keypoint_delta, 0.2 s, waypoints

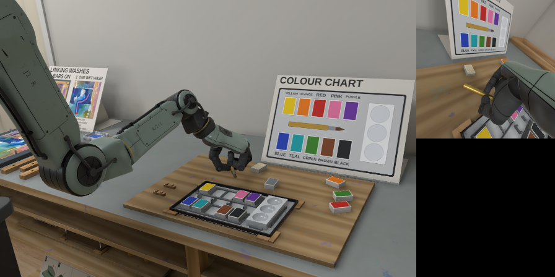R 36 474 1037, 1 99 17, 100 -2 3, 0, tips 22 42 128, 25 66 131, 8 54 75, -13 52 68. Camera 1348, -3 33 94, 100 8 0

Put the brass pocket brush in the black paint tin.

R494501465483499491489500506t501506497i501492496m500500500r500500500
